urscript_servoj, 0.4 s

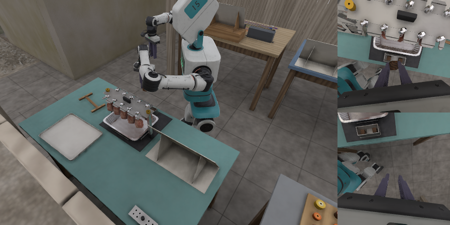R joints 124 65 -99 123 -65 101 24, 340 -270 304, 0 0 -100, 57 -82 0, 33. L joints 105 20 -89 104 -78 97 -26, 399 53 252, 5 8 -100, 94 -35 2, 29. Torso joints 391. Base. Camera 291 1160 1091, -3 -71 -70, -100 5 -1
servoj([2.1692, 1.1314, -1.7207, 2.1433, -1.1388, 1.7596, 0.4257]) # right
rq_move(189) # right
servoj([1.8317, 0.3493, -1.5582, 1.8134, -1.3646, 1.6864, -0.4561]) # left
rq_move(197) # left
set_torso([0.391])
set_base([0.000, 0.000, 0.0000])

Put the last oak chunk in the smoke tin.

servoj([2.1738, 1.1294, -1.7178, 2.1388, -1.1334, 1.7649, 0.4250]) # right
servoj([1.6447, 0.2995, -1.7233, 1.8539, -1.6143, 1.5102, -0.6188]) # left
rq_move(255) # left
set_torso([0.389])
